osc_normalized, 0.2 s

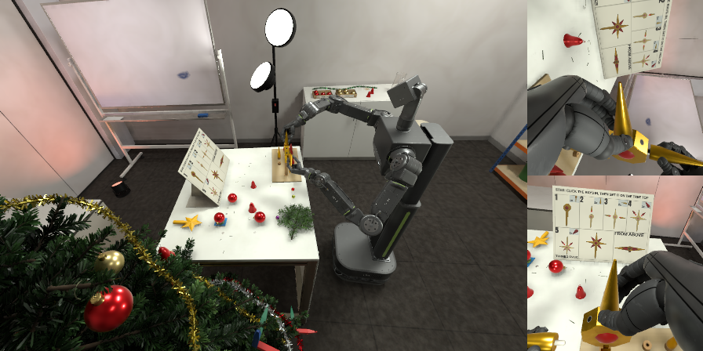R 626 39 1255, 13 56 -82, 98 -20 2, 14, tips 13 26 104, 19 52 105, 6 54 105, -9 36 47, -18 35 43. L 592 123 1193, 44 -76 47, -81 -11 57, 14, tips 13 -25 105, 20 -53 105, 5 -52 105, -9 -36 47, -18 -35 43. Base. Camera 533 1069 1916, 17 -73 -66, -98 -17 -7

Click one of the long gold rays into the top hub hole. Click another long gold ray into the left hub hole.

[0.002, 0.000, -0.020, 0.000, 0.000, 0.000, 0.99, 0.000, 0.000, 0.000, 0.000, 0.000, 0.000, 0.000, 0.000, 0.000, 0.000, 0.000, 0.000, 0.000, 0.000, 0.000, 0.000, 0.000, 0.000, 0.000, 0.000, 0.000, 1.00, 0.000, 0.000, 0.000, 0.000, 0.000, 0.000, 0.000, 0.000, 0.000, 0.000, 0.000, 0.000, 0.000, 0.000, 0.000, 0.000, 0.000, 0.000]
